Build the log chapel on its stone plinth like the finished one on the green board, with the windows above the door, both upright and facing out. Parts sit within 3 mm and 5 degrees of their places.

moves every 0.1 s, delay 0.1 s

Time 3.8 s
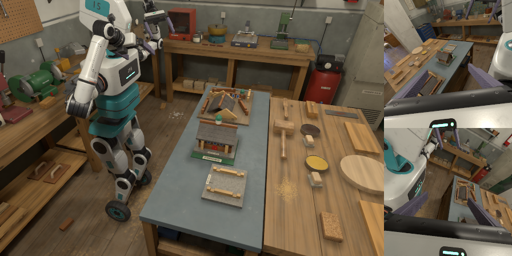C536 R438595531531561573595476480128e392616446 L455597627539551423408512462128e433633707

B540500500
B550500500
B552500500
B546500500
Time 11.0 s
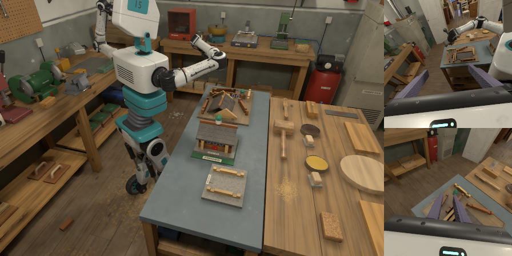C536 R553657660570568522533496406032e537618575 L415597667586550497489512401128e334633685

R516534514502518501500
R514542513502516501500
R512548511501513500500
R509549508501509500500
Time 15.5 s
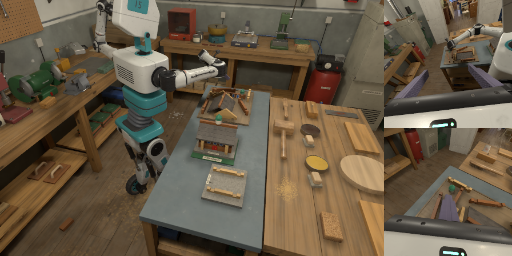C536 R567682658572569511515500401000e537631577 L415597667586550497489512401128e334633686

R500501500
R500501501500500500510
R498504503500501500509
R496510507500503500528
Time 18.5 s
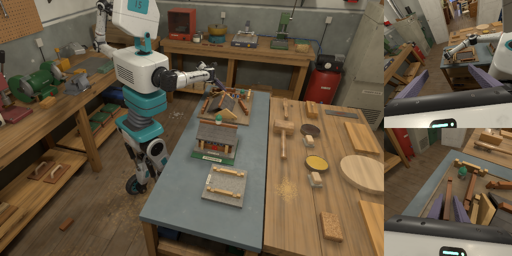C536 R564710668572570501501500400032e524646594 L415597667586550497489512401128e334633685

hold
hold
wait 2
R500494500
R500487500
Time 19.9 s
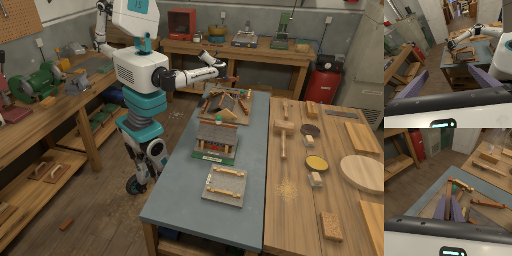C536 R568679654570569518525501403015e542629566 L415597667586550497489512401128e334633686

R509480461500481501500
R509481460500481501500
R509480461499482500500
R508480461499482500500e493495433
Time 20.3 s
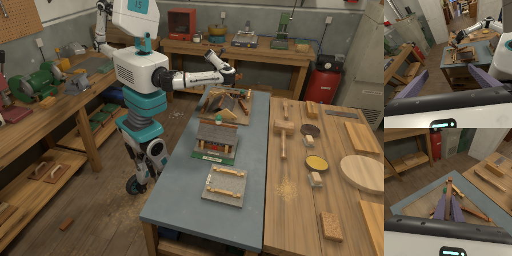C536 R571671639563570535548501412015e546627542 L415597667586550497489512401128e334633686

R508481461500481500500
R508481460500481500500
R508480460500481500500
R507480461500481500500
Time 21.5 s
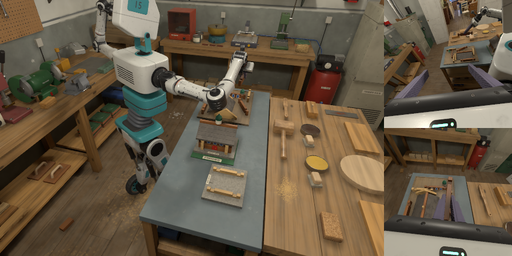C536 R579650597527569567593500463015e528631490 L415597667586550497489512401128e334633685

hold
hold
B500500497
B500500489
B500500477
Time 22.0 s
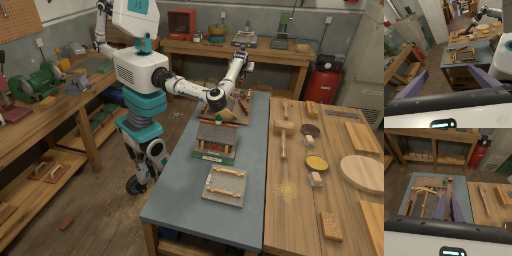C536 R580650596527569567593500463015e528631490 L416597667586550497489512401128e334633685

R500500499 B500500464
L501500500 B500500453
R500500499 B500500444
R500500499 B500500437
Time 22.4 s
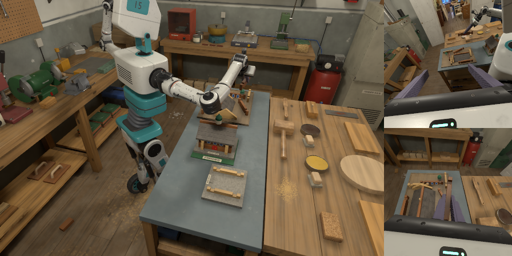C536 R581650579533569564588500453015e518631479 L425597667586550488479512403128e346633693

R500500499 B500500431
L500500499 B500500426
B500500424
B500500425
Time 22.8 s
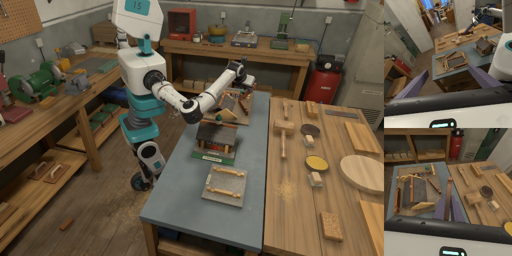C536 R578650545546569555577500436015e496631460 L444597663581550470459512409128e372633706

B500500427
B500500431
B500500438
B500500446
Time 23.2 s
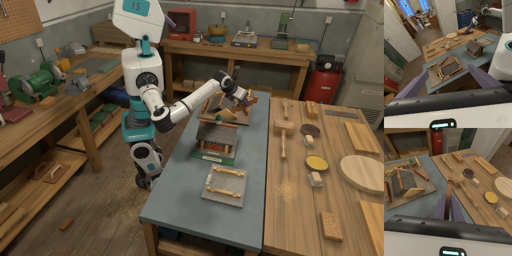C536 R566650506558569542559500419015e462631443 L465597654571551451438512422128e409633714

B500500455
B500500466
R501500501 B500500478
B500500490
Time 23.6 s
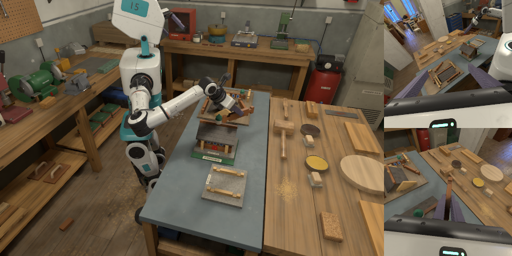C536 R556650489563569535549500413015e449631440 L474597648565551443429512430128e422633714

R501500502 L499500501
hold
hold
hold
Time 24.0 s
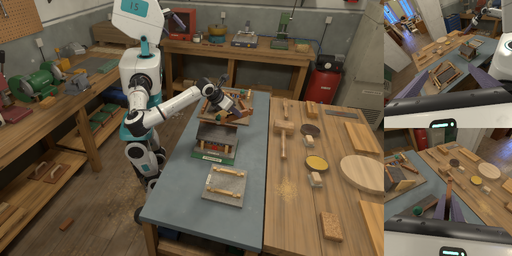C536 R555650487563569534547500412015e447631439 L475597647564550442428512431128e425633714

R498503496500498500500
R495506492500496500500
R490513484500492500500
R486519477500488500500
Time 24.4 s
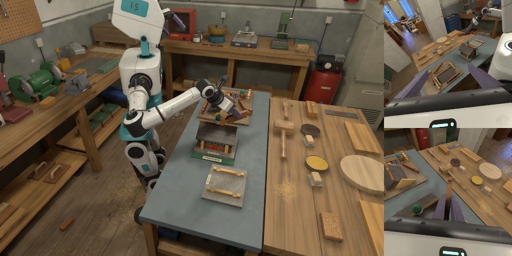C536 R554652486562569536550500413015e446632439 L475597647564550442428512431128e425633714

R482524471501484500500
R480527466500482500500
R479528465500482500500
R478528465500482500500
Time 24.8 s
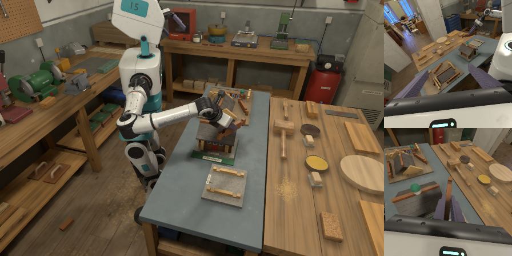C536 R547662473553569550568501427015e438633438 L475597647564550442428512431128e425633714

R478528465499481500500
R479529464499481500500
R479531465499482500500
R480533467500483500500
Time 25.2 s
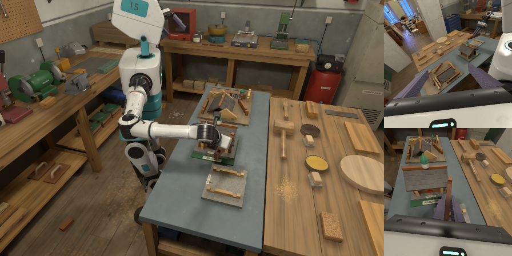C536 R537674457537569563586501448015e441634438 L475597647564550442428512431128e425633714

R483537472500485500500
R487540478499489499500
R492537486498493500500
R496530492499496500500
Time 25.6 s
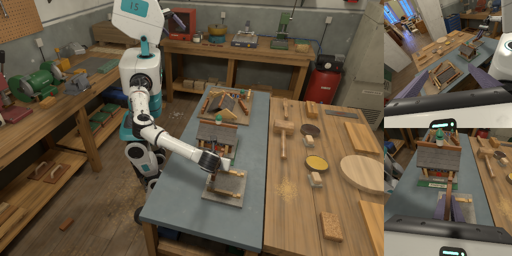C536 R529692444522568570595501470015e455636441 L475597647564550442428512431128e425633714

R499521497
R500513499
hold
R500501500
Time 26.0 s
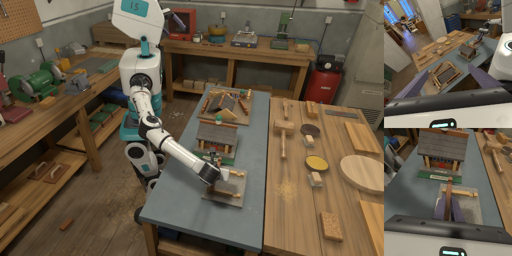C536 R529700443520568570596501472015e458638442 L475597647564550442428512431128e425633714

hold
hold
hold
R499503499500500501500
R499507499
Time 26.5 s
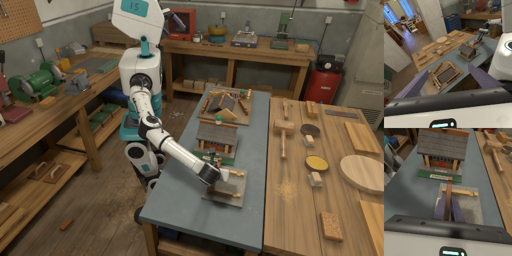C536 R529701443520568570596501472015e458638442 L475597647564550442428512431128e425633714

R500510499
R500511499
R500510500
R500509500
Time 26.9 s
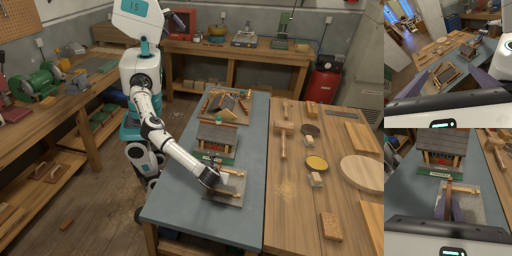C536 R528705443520569570596501472015e460639442 L475597647564550442428512431128e425633714

R500507500
R500506500
hold
hold
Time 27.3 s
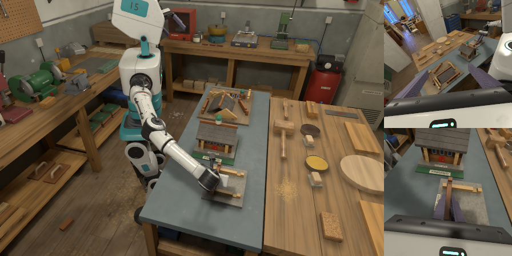C536 R528708443520569570596501472015e461641443 L475597647564550442428512431128e425633714

R500501500
hold
R500501500500500500521
hold
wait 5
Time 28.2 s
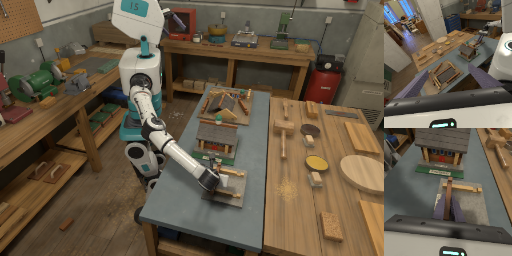C536 R528708443520569570596501472027e461641443 L475597647564550442428512431128e425633714

hold
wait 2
R500494500
R500487500
R500475499
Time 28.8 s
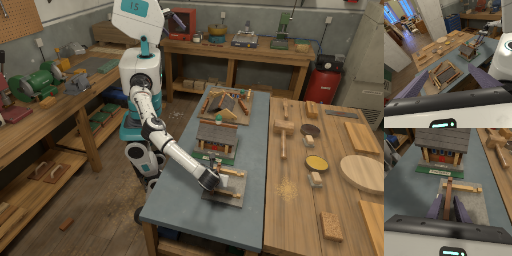C536 R529707443520569570596501472036e460640443 L475597647564550442428512431128e425633714

R500465500
R501456502
R502449505500501500506
R503447508500502500500
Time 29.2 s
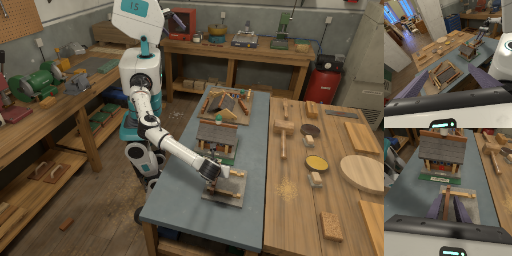C536 R529693443520569570596501472036e456636441 L475597647564550442428512431128e425633714

R505449512501502500516
R509452518501503500500
R512455524500504500525
R516462532500506500500
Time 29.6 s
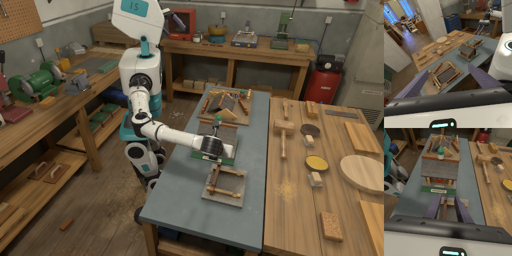C536 R531670448522569569595501468052e452633440 L475597647564550442428512431128e425633714

R519471539501508500510
R521483543501509500500
R523493546501509500509
R523500548501509500500
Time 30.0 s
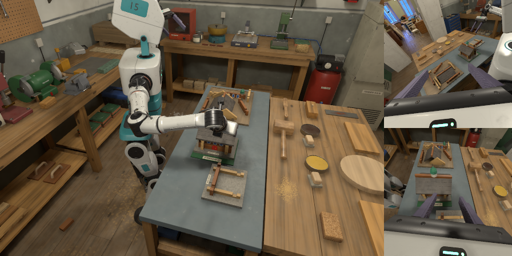C536 R539657465530569565590501457071e449632440 L475597647564550442428512431128e425633714

R524504548501509499510
R524505548500510499500e505496501 Le499500500
R523506548500510500509e510495503
R523505548501509500500e515496505
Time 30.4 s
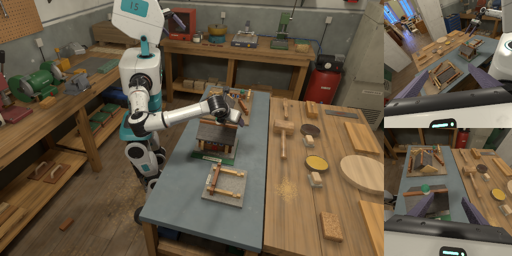C536 R549658486539569560584501445090e451631440 L475597647564550442428512431128e424632714

R523506548501510500509e519497505
R522505548500510499500e522494507
R520506549500510500511
R520505549500510500500
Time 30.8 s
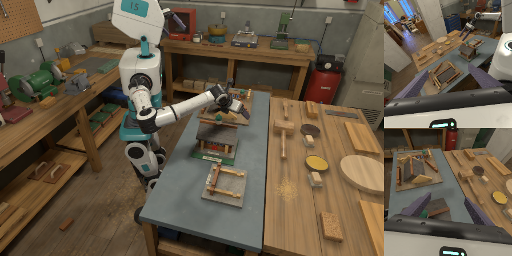C536 R559660507548569554575501433108e459629442 L475597647564550442428512431128e424632714

R519506548500510500500
R518505548500510500500
R517505549500510500500e536487523
R517505549500510499500e537485528
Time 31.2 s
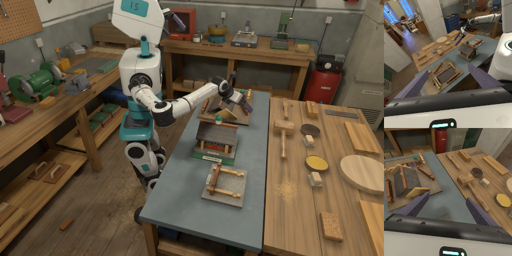C536 R567662529555570546564500423119e474625449 L475597647564550442428512431128e424633714

R516504549501510499500
R515505549501510500500
R514505549500511500500
R513505550500511500500
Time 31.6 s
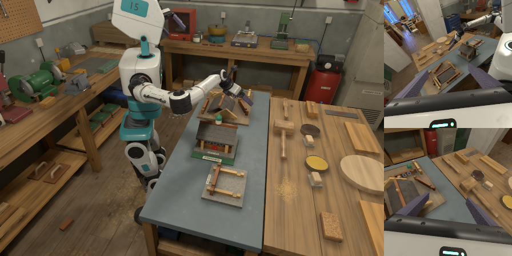C536 R574664551562569537552500414119e490620464 L475597647564550442428512431128e424632714

R513504550500510500500e531491552
R512504549500510500500e527493555
R512505549501510499500e523497557
R511508549501510499500e519501560
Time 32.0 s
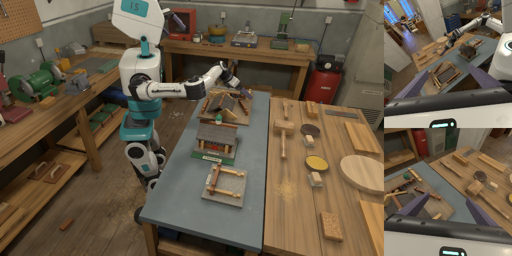C536 R580666573566570527537500407119e504616486 L475597647564550442428512431128e424632714

R511512548500510500500e514504562
R511519546500510500500
R510526542500509500500
R507534534500506499500
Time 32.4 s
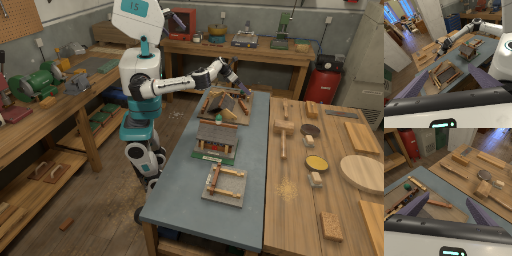C536 R585672594570570516522500403119e511618514 L475597647564550442428512431128e424632714

R505538524500504499500
R504536514500503500500
R502530507
R501521502
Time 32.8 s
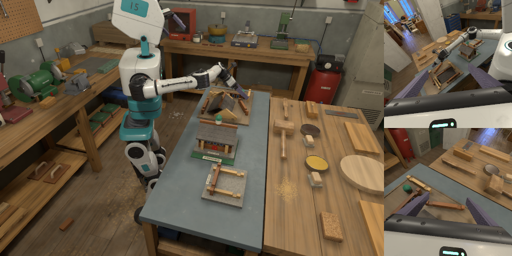C536 R587687606571570510515499401119e511628531 L475597647564550442428512431128e424632714

R501512500
R500506500
hold
hold
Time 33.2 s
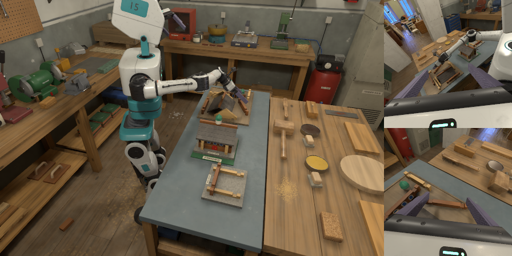C536 R588693607571570510514500401119e510632532 L475597647564550442428512431128e424633714

R500500499
hold
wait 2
R502503501
R504508501
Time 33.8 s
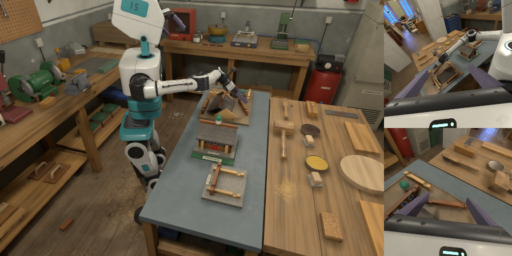C536 R588693607571570510515500401119e511632532 L475597647564550442428512431128e424633714

R506515501500501500500
R508520501
R505521501501500499500
R501519500
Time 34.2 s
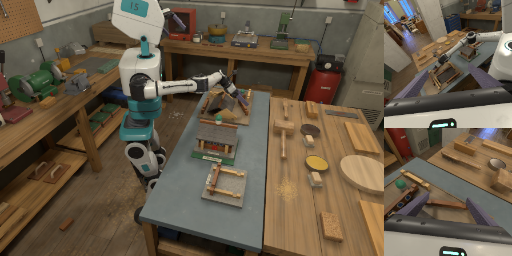C536 R590699607571570510514500401119e510636535 L475597647564550442428512431128e424633714

R500514500
R500509500
R500504500
hold
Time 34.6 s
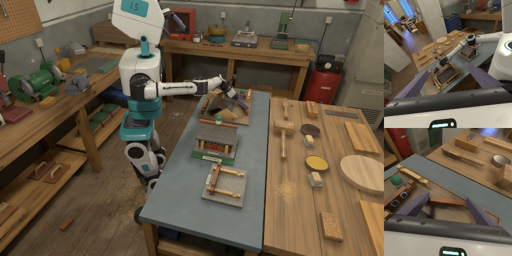C536 R591706607572569510514500401119e510639535 L475597647564550442428512431128e424633714

hold
R500500500500500500476
hold
hold
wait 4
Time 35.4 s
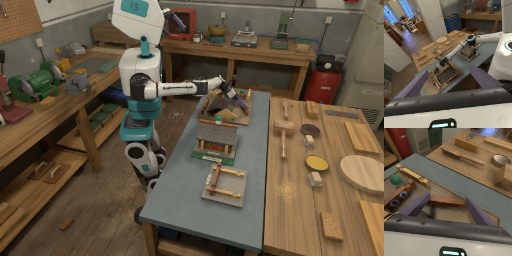C536 R591706607572569510514500401112e509640535 L475597647564550442428512431128e424633714

hold
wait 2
R500494500
R500487500
R500476498
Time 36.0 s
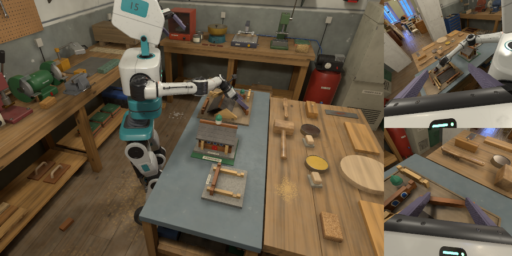C536 R591704607572569510514500401112e510638535 L475597647564550442428512431128e424633714

R500466494500501500500
R499461483500502500500
R497461472500502500500
R496468461500503500500
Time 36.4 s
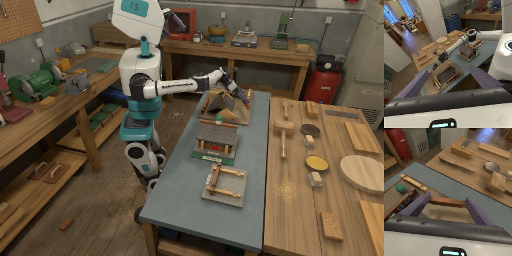C536 R590690602572569509512500401112e511631530 L475597647564550442428512431128e424633714

R496477453500503500500e501479458
R495485448500504501500
R494491446500504501500
R495495446499504500500
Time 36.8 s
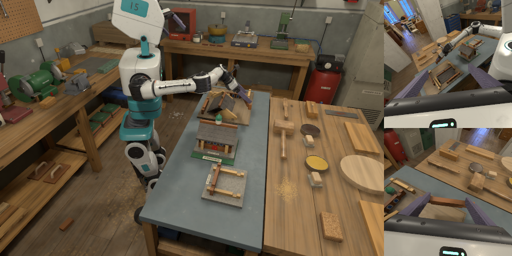C536 R588680581572569506507501400112e511622511 L475597647564550442428512432128e424633714

R495497446499504500500
R494497446500505501500
R494498446500505501500e485495460
R493498447500504500500e482495460
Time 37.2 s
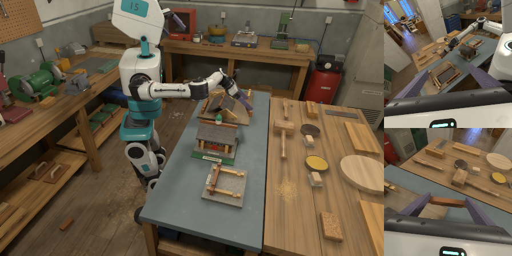C536 R586678557572569501501501400112e507621491 L475597647564550442428512432128e424633714

R492497447500504500500e479499459
R492498447500504501500e477501461
R491498447499504501500e476501465
R490497447499504500500e473500466
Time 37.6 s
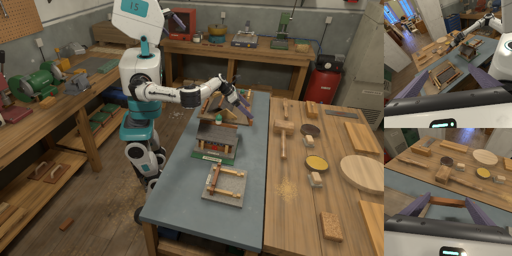C536 R582677534572569497496501400112e498620473 L475597647564550442428512432128e424633714

R489497447500504500500
R488497448500504500500
R488497448500504500500
R487497448500504500500
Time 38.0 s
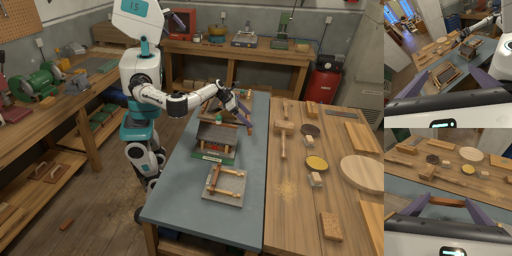C536 R577676511572569493490501401112e485622458 L475597647564550442428512432128e424633714

R486498449500504501500
R486498449499504500500
R485497449499504500500
R484497449500504500500
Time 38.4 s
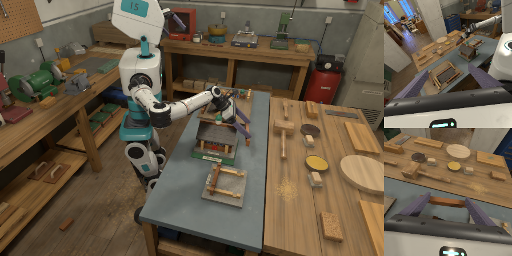C536 R571675488572569489484500401112e469626446 L475597647564550442428512432128e424633714

R484497449500504500500
R483498449500504500500
R483499449500504501500
R483501449500504500500
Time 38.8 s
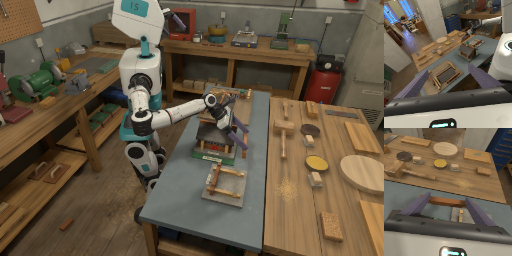C536 R564674465571569485479501402112e452631440 L475597647564550442428512432128e424633714

R483506450500504500500
R484513451499504500500
R485521455499504500500e476511500
R488530464500503500500e482510501
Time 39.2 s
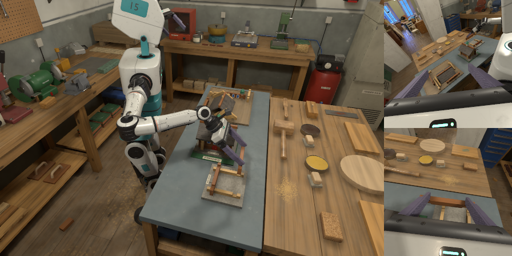C536 R557678443569569481473500404112e438635438 L475597647564550442428512431128e424633714

R491535474500502500500e488507501
R495533484
R497529492
R498521497
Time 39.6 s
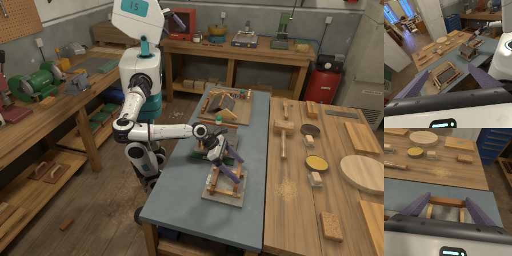C536 R553692433569569479471500404112e432638438 L475597647564550442428512431128e424633714

R499512500
R500505500
hold
hold
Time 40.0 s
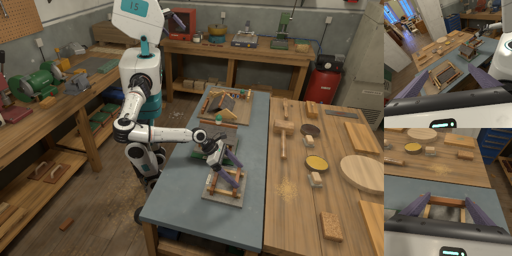C536 R553697432569569479471500404112e433638438 L475597647564550442428512431128e424633714

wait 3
R501503501
R502506501
R502509500
R501510500
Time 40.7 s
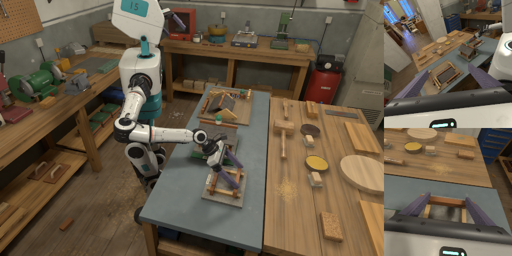C536 R554699433569569479471500404112e434638438 L475597647564550442428512431128e424633714

R500510500
R499509500
R499507500
R500505500
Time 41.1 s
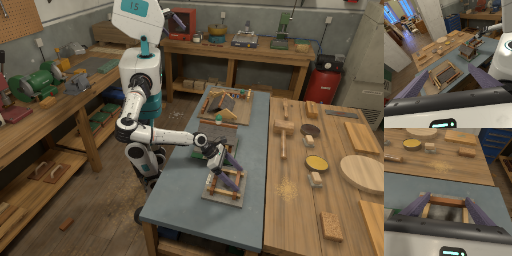C536 R554703433569569479471500404112e435638438 L475597647564550442428512431128e424633714

hold
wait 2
R500500500500500500510
R500500500500500500507
hold
